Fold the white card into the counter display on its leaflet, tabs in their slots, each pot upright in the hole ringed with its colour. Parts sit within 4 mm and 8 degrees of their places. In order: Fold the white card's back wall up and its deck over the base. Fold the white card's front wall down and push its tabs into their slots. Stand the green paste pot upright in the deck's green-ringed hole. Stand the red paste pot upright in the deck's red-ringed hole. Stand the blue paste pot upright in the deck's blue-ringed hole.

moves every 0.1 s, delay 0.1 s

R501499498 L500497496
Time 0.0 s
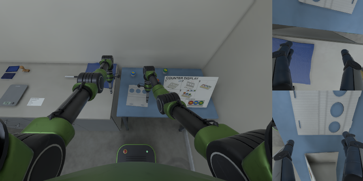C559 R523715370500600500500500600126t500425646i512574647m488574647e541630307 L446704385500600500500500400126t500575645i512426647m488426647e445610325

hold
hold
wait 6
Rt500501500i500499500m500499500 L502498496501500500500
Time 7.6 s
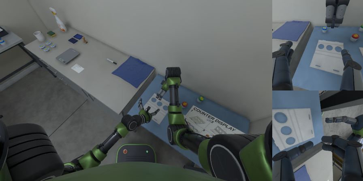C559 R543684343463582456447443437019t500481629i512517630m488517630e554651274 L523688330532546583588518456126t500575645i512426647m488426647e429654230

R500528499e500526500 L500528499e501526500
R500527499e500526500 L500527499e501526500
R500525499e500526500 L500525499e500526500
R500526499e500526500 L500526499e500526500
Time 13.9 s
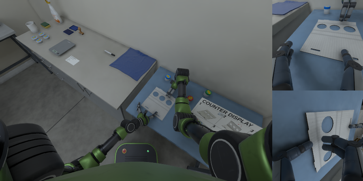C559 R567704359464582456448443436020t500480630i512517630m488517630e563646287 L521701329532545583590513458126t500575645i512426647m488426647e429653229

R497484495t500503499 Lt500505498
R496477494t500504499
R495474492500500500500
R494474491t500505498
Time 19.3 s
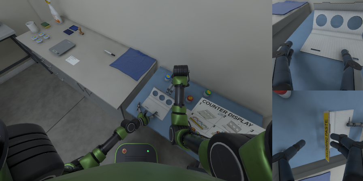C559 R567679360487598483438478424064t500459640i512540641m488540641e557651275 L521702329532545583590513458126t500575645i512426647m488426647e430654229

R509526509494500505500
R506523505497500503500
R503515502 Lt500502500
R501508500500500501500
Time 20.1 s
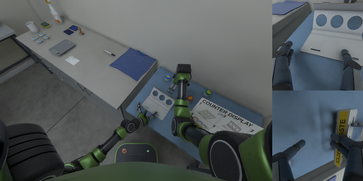C559 R571689364478594473441466427064t500459640i512540641m488540641e560648282 L521701329532545583590513458126t500575646i512426647m488426647e430654229

hold
R498509496499500500500
R495517491498500501500
R490519485498500502500
R486511481
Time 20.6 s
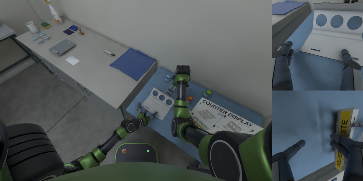C559 R569694361478593472441464428064t500459640i512540641m488540641e560649280 L521701329532545583590513458126t500575646i512426647m488426647e430654229

R482498478499500501500
R479489474
R477486471499500501500
R477488469497500502500 Lt500502499
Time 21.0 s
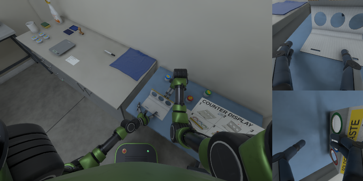C559 R563692353477593471442463428064t500459640i512540641m488540641e558652273 L521701329532545583590513458126t500575646i512426647m488426647e430654229

R476496469493500506500
R476505469489500509500
R477513471487500511500
R479517473486500511500
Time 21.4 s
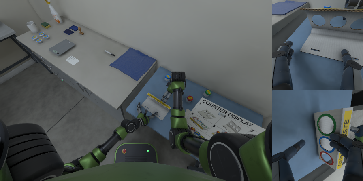C559 R554692343469587461445450432062t500459640i512539641m488539641e556653268 L521701329532545583590513458126t500575645i512426647m488426647e430654229

R482516476487500510500
R484512479490500508500
R486507481497500503500i500503501
R487503483504500498500m500503501
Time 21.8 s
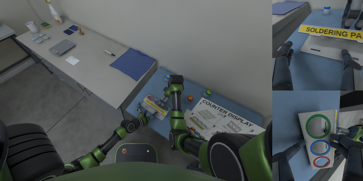C559 R548696336461578451451438439063t500458640i512539641m488539641e556653267 L521702329532545583590513458126t500575645i512426647m488426647e430654229

R487503482508500493500
R487504482509500492500t500506500m500501500
R491502487507500494500t500508501m500499500
R496501493t500510500 Lt500501500
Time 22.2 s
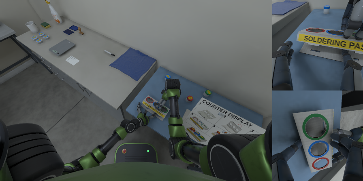C559 R545696331468585459446448434071t500452640i512541642m488541642e555655259 L521702329533546583590513457126t500576645i512426647m488426647e429653229

Rt500511500
Rt500512500
Rt500513500i500499500m500497499 Lt500500499
Rt500514500 Lt500500499
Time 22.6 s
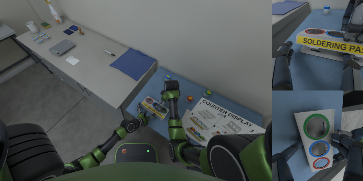C559 R544696331469587461445450433071t500454640i512542642m488543642e554655256 L521702329533546583590513458126t500576645i512426647m488426647e429654229

Rt500514499i500497499m500495499 Lt500499500
Rt500515499
Rt500515499i500496499m500493499
Rt500516499i500495500
R498501496t500517499i500494500m500492499 Lt500499501
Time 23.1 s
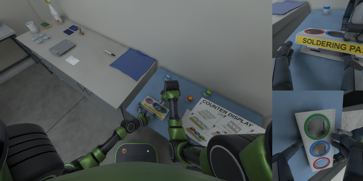C559 R544697331469587461445450433071t500455640i512543641m488544642e554655256 L521702329533546583590513458126t500576645i512426647m488426647e429654229

R497501494t500518498m500491498
R496501493i500493499
R495501492t500519498i500492499m500490498
Rt500520497m500489498
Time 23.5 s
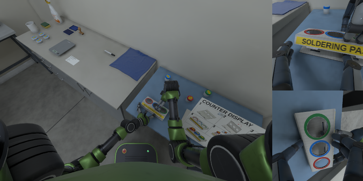C559 R544696330469587462445451432072t500454640i512543641m488544641e554656255 L521702329533546583590513457126t500575645i512426647m488426647e429654229

Rt500521497i500491499m500488498
Rt500522497i500490499m500487498
Rt500523497
Rt500524497i500489499m500486498
Rt500525496i500488498m500485498
Rt500526496m500484498
Rt500527496i500487499
Rt500528495i500486498m500483497
R499502497t500529495m500482497
R501502500499499501500i500485498 L499506499501498506500
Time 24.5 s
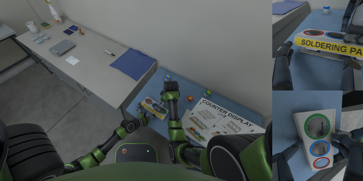C559 R543696330469587462445451432072t500454640i512543642m488544641e554656254 L521702329533546583590513457126t500575646i512426647m488426647e429654229

R504502503t500530495i500484498m500481497 L500502498501497505500
R505502504498499501500t500531494m500480496 L500497498501497505500
R504501503i500482497m500479496 L498494498t500499500
Rt500529493m500477495 L490494491
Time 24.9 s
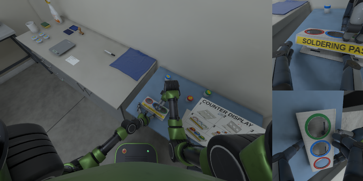C559 R544697331469586460446449433069t500459641i512545642m488546642e554655256 L521701328530547583590515459126t500575646i512426647m488426647e428653229

Ri500480496m500476495 L483496483
Ri500478496m500474495 L479499477t500501500
R500500499502500499500i500477495 L481499478
R499502498506500496500t500525493i500476495m500472494 L486499483
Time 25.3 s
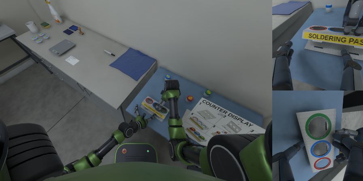C559 R545697331469586460447449433068t500460640i512546642m488546642e554655257 L515700323529547584590517460126t500575646i512426647m488426647e424652225

R498504497511500492500i500475495m500471494 L492500489
R497505496514500489500i500475494m500470493 L496500494
R498505495515500488500t500524494i500474494
R498504496513500490500i500473493m500469492
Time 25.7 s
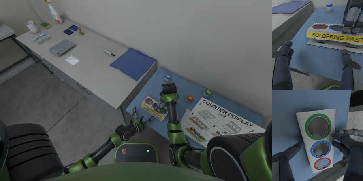C559 R544698330478593471442463427067t500461640i512545642m488545642e554656251 L513700319528546584590517460126t500575646i512426647m488426647e420650222

R499503497511500492500i500472493m500468492
R499502498t500523495m500468492
Ri500472492m500467491
Ri500471492m500467491
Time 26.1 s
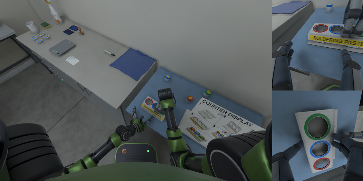C559 R544699330486597482440477424066t500460640i512544642m488544642e555656243 L512700319528546584590517460126t500575646i512426647m488426647e420650222

hold
Rt500524494i500471492m500467490
Rm500467490
Rm500467490
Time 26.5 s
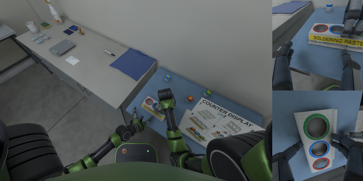C559 R544699330486597482440477424067t500457640i512541641m488542641e555656243 L512700319528546584590517460126t500575646i512426647m488426647e420650222

Ri500472492
Rt500527494
Rt500528494m500468489
Rt500529494
hold
R499499499t500530493i500472491
Rm500467489
hold
R500500499
hold
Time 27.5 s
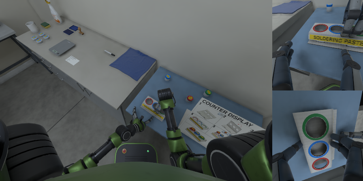C559 R544699330486597482440477424067t500456640i512540641m488541641e555656243 L512700319528546584590517460126t500575646i512426647m488426647e420650222

hold
R503499501499499500500 L506500505
R505499503499499501500 L511501511501499500500
R504499503498499502500t500531493 L514501515
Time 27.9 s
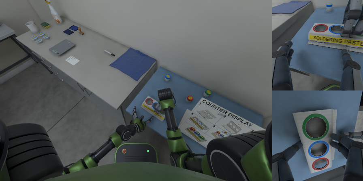C559 R544699330486597481440477423067t500456640i512540641m488541641e555656243 L513700320528546584590517460126t500575646i512426647m488426647e420650222

R502499501497500502500 L514501515
R500499499497500502500 L511500512
R499499498 L507500509
R498500497499500501500m500467489 L504499505
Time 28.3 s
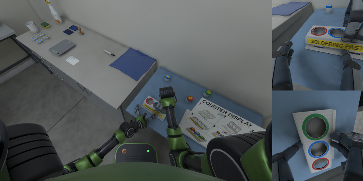C559 R545699331483596478441473424067t500456640i512540641m488540641e554656245 L518700325528546584590517461126t500575646i512426647m488426647e425652227

R498500497m500467489
Rt500531492
R499500498
hold
